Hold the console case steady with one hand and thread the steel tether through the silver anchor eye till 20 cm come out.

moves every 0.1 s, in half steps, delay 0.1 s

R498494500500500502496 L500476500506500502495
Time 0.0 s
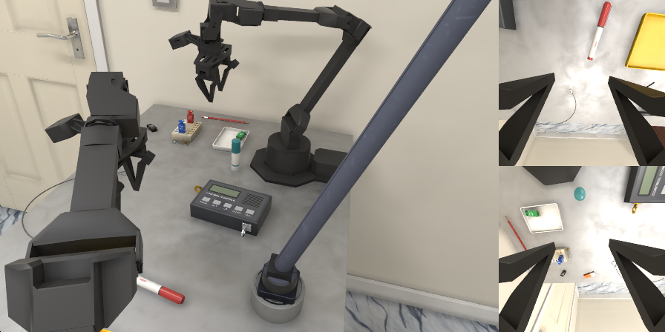C534 R483600469501600500475500403066 L450611376500600499475499403066

R499502492498496504500 L490474501510498497500
R503514478495488508492 L476472500518494493488
R503526458491476513500 L454486505525488486500
R506534437487466517492 L432498508533482478488
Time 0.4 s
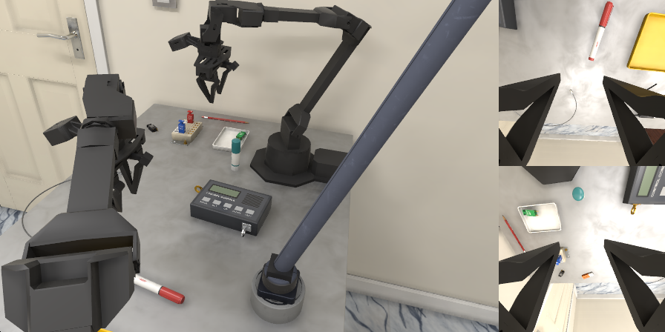C534 R483602468500600499478499403054 L448613376503600500476501403050

R505536426485460521500 L419512515536478474500
R505538422483456523493 L411532520536474470489
R505540420484456525500 L407546524534472468500
R505540420484456525492 L403558526532472466492
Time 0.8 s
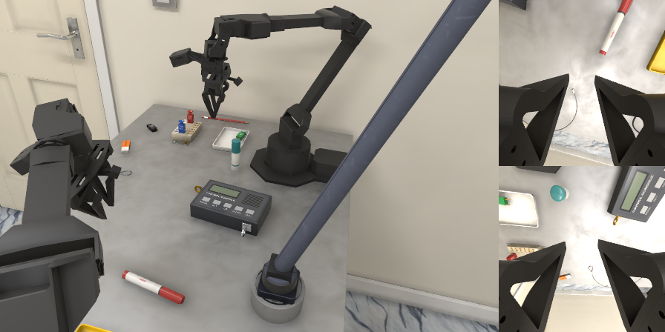C534 R483609457493599491499490400039 L437621379517597515488517402031

R505544418483456523500 L405570526528474468500
R503550416483454521492 L407572526524478470497
R504552414485454519500 L413566524521484479500
R506550411485456519493 L417564523
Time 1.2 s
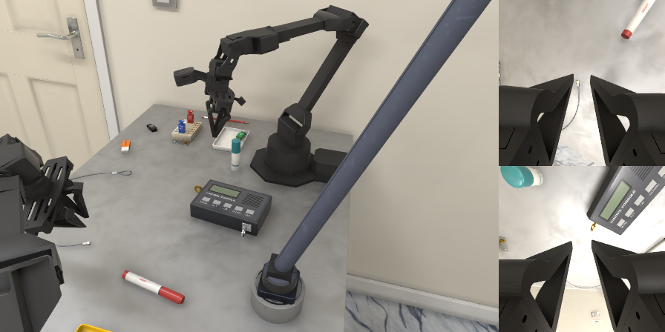C534 R484616445485597480524484404023 L423632383531590531505531405020

R508550413485456519500 L421562521
R509548415483456519500 L425562521
R508540431487464517500 L441548516
R503526456491478511500 L461524511504500500497
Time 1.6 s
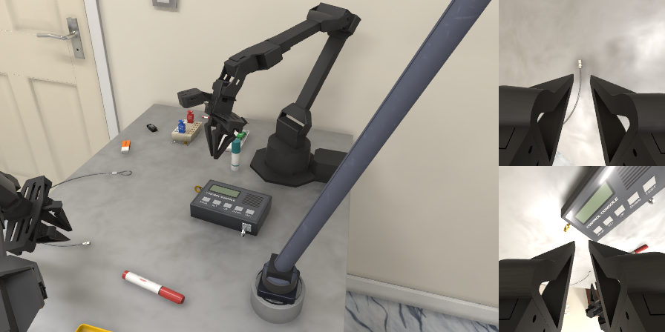C534 R485624432482593468548480415016 L412645385533588535509534406020

hold
L490488507504500502500
hold
hold
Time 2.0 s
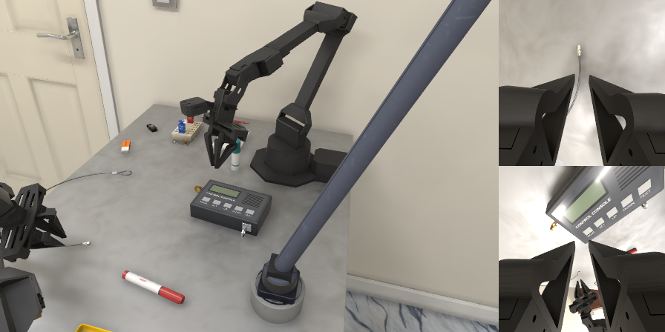C534 R485626428481591464554480418016 L409648386533588535509534406017

L503494510
L509508515502498504497
L515520521500498506500
L520530525501498508500
L515530521500500506500
L511526515
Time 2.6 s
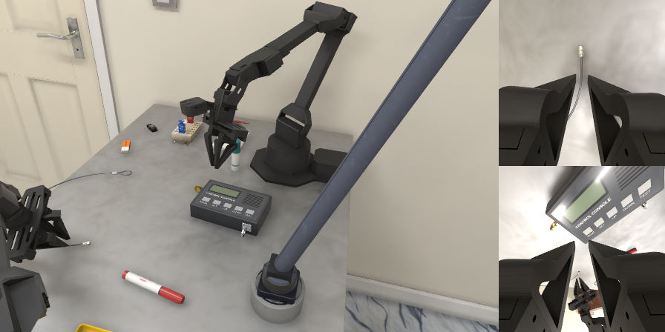C534 R485626428481591464554480419016 L410652388531588535509534406014

L505516508
hold
hold
L502512506502500502485
